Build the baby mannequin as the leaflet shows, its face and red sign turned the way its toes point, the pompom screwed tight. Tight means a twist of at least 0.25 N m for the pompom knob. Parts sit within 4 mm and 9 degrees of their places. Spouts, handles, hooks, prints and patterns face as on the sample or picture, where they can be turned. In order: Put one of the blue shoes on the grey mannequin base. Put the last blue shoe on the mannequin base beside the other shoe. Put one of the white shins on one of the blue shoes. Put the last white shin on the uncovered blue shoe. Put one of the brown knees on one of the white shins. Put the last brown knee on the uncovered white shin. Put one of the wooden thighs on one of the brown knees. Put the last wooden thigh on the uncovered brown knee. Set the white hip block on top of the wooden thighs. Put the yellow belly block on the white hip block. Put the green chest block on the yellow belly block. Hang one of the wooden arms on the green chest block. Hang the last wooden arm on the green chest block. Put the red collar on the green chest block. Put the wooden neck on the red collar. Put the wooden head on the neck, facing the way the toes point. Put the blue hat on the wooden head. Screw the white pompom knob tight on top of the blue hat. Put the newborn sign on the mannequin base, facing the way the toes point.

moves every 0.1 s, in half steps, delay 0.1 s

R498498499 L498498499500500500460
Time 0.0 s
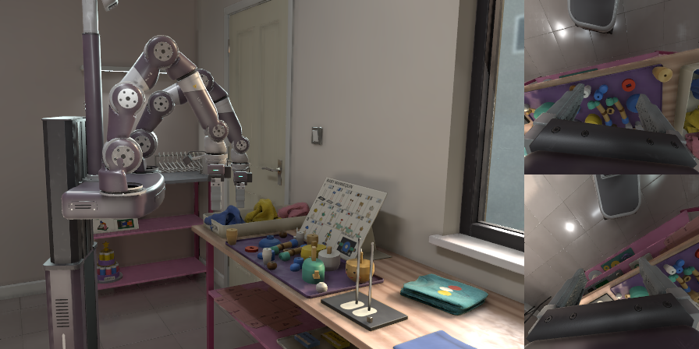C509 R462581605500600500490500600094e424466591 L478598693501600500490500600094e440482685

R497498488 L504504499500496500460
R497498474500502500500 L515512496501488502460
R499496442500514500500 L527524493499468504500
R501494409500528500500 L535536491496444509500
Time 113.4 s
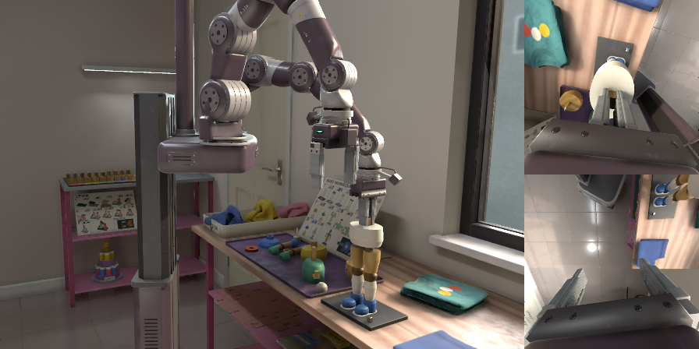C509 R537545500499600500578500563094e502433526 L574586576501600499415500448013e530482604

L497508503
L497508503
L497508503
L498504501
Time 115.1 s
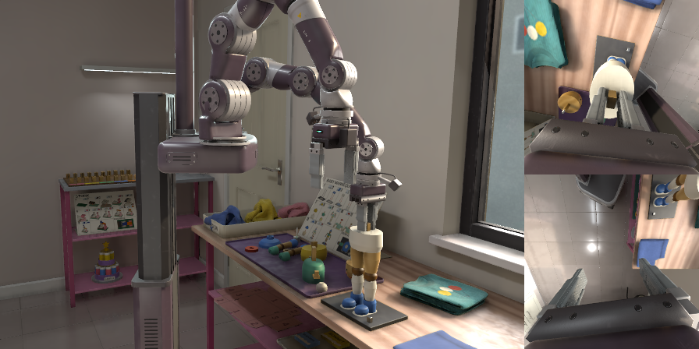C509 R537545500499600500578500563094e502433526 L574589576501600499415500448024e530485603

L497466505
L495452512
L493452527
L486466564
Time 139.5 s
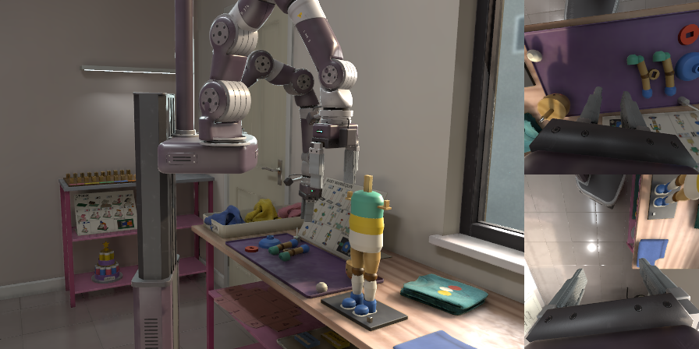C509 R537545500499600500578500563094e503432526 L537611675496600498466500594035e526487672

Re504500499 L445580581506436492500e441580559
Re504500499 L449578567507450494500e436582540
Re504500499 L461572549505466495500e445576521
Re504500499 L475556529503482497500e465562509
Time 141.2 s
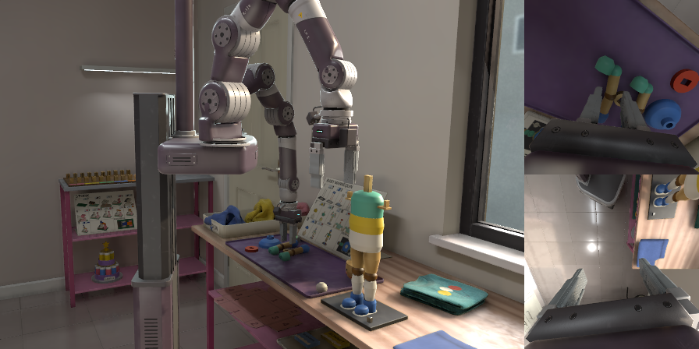C509 R537545500499600500578500563094e503432525 L525635693502600502427500568035e513510682

L498538499
L496552499
L498552501
L498544499
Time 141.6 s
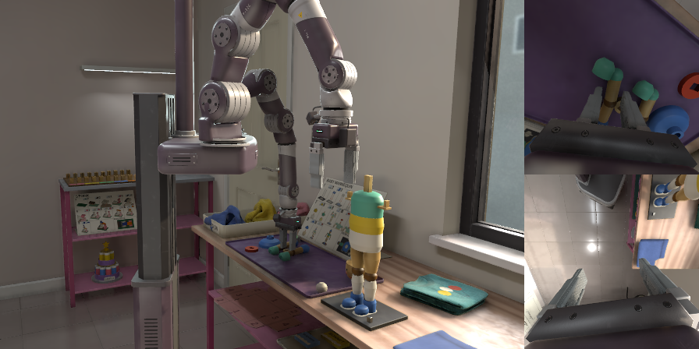C509 R537545500499600500578500563094e503432525 L525644693501600501427500568035e512519682

L498530499
L498514501
L498504501
hold
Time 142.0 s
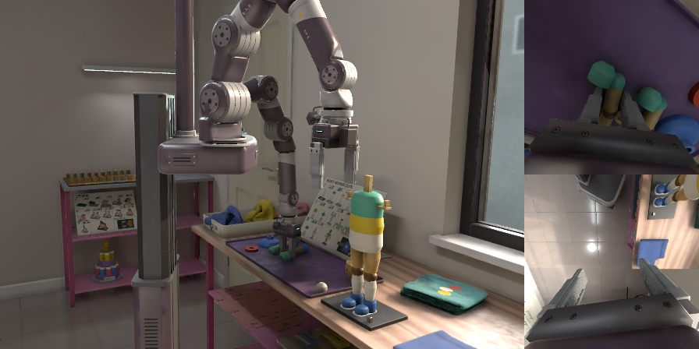C509 R537545500499600500578500563094e503432525 L525649693501600501427500568035e512524682

L498498501500500500465
hold
hold
L499498498
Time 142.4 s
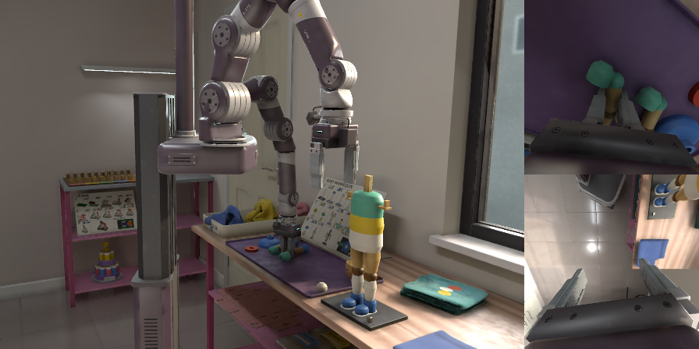C509 R537545500499600500578500563094e503432525 L525649693501600501427500568024e512524682

hold
hold
hold
R500498516500500500460 L498482501
R504498538502498499460 L499460498
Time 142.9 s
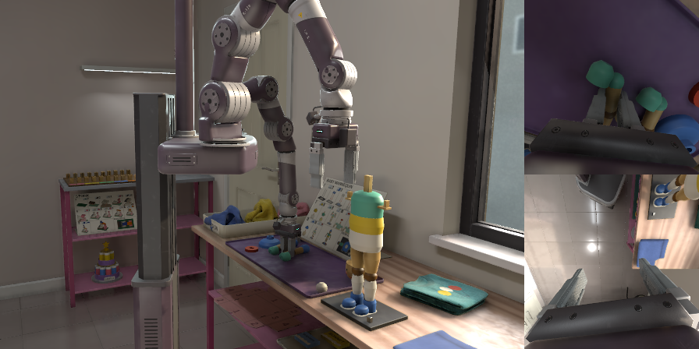C509 R537545500499600500578500563094e503432526 L525649693501600501427500568024e512522682

R512498576510488497460 L503432487499496502500
R518496607518478497488 L509410473495490505500
R522496631526468495500 L518394452490480511500
R525496640533462493500 L526386433483470515500
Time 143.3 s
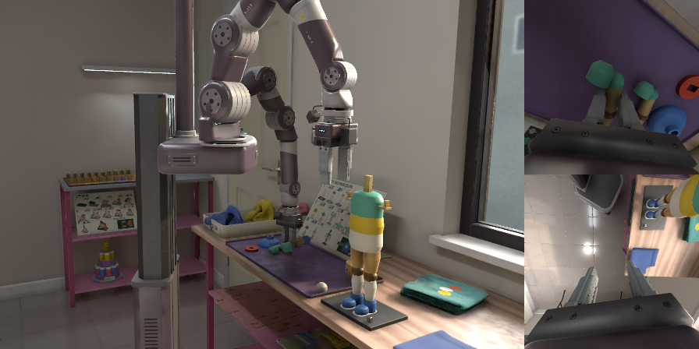C509 R540545518500600508571495570053e504431533 L526633690499600500424500564024e516505679

R525494642539456490500 L528382424478462518500
R525492642542452485500 L527382423474456519500
R525490642542452479500 L528382424472454518500
R524490645545452476500 L530380424469450516500
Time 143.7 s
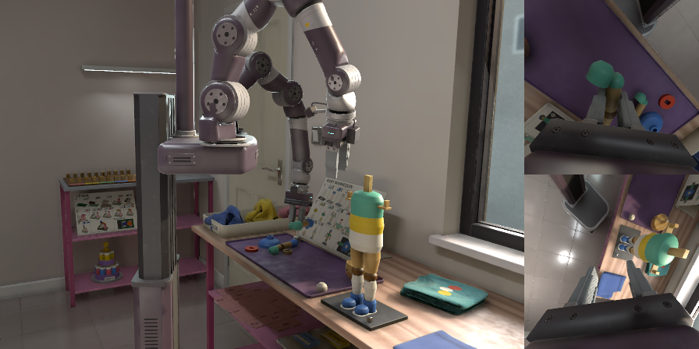C509 R545544547500595532545471584053e507432539 L532610675490598484409497541024e520485672

R525490642544454472500 L532380423464450514500
R525490642546456469500 L533380423464450512500
R525488640543458466500 L535380422465450507500
R527490640540462465500 L537382420464452505500
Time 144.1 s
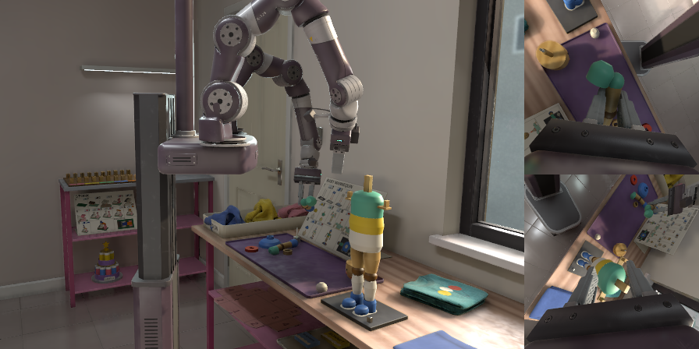C509 R550543576502581559510441580053e514438545 L539586659491591460401494509024e517469668

R525492642538468465500 L542382415466456503500
R524494638534474466500 L543390412469460500500
R521500625528480472500 L542408415477468498500
R517504603522486480500 L535434420483478498500
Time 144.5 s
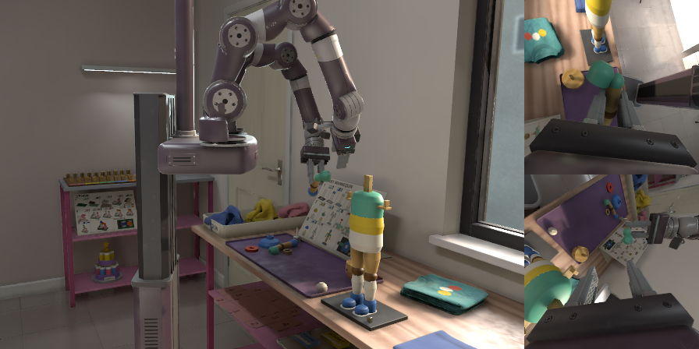C509 R556542605503564577478426563053e520446556 L548563642506581441402492480024e511456661

R511506572513494488500 L523468440489488499500
R505508542 L512494460
R501504518501500498500e504508509 L505502480e500512492
hold
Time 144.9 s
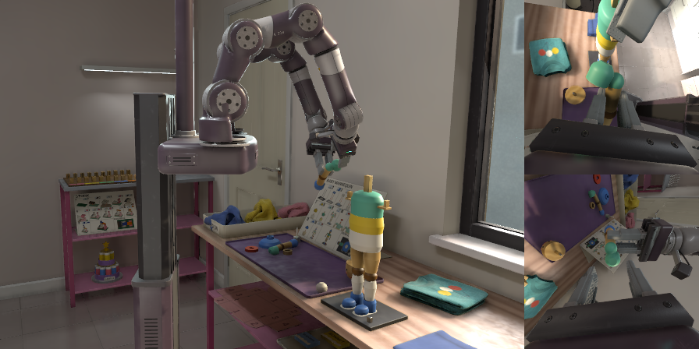C509 R558544618504558581471423557053e522450561 L552558631510577437404491474024e511455656

R498498499 L498498499
hold
hold
hold
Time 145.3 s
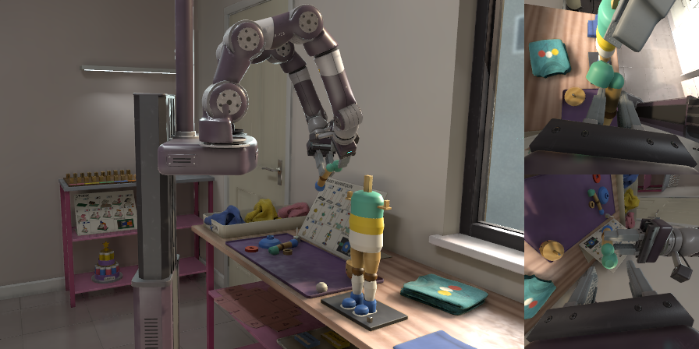C509 R558544619504558581470423557053e522450561 L552558631511577437404492473024e510456656

hold
L498498499
hold
R497498497
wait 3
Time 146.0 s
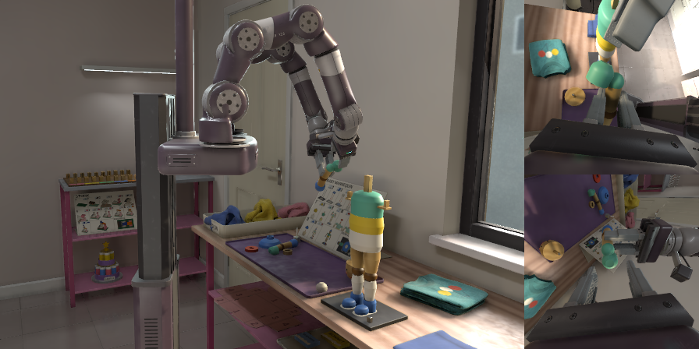C509 R558544618504558581470423557053e522450561 L552558631511577437404492473024e510456656

R499512513
R500524525499500502500
R499530535
R500530539
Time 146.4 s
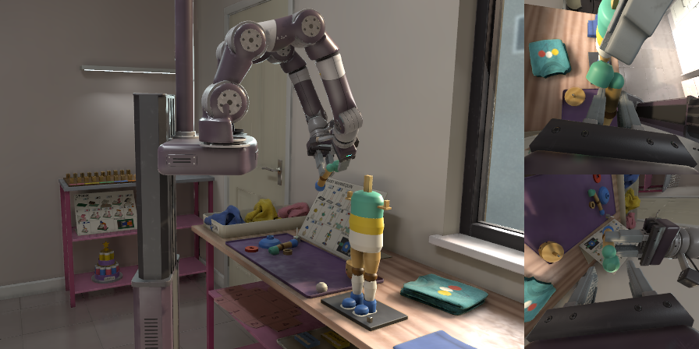C509 R558548623503559581471423557053e524454565 L552558631511577437404492473024e510456656

R498526532
R497516521
R498506509
hold
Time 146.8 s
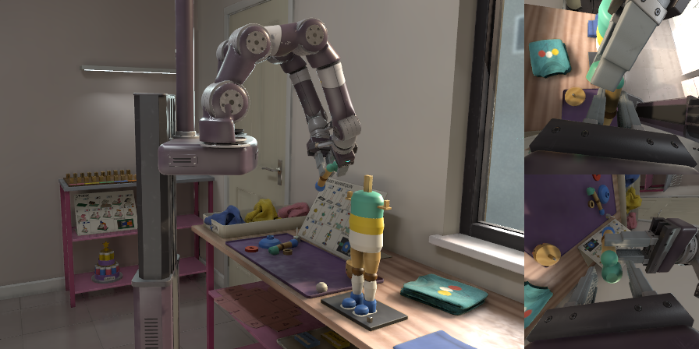C509 R559552628503559581471423557053e526457568 L552558631511577437404492473024e510456656

R498498499
R498498499500500500460
R498498499500500500460
R498498499500500500460
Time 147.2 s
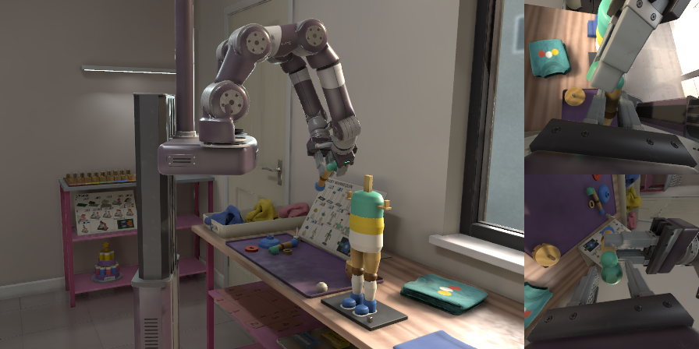C509 R559552628503559581471423557034e526457569 L552558631511577437404492473024e510456656

R498498499500500500490
R498498499500500500490
R497498497500500500490
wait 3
R498498499
hold
hold
L498498499500500500515
hold
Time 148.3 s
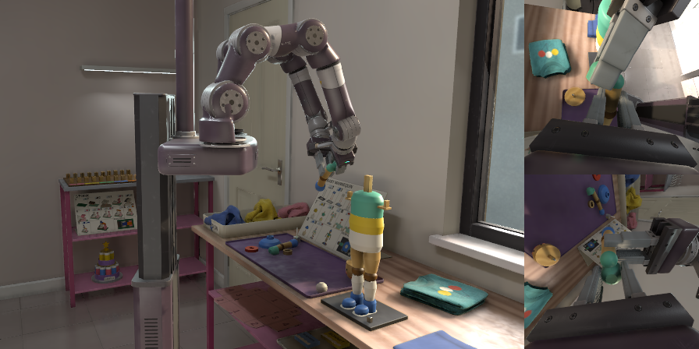C509 R559552628503559581471423557034e526457569 L552558631511577437404491473035e510456656

hold
hold
L497494503
L497484511
L493468522
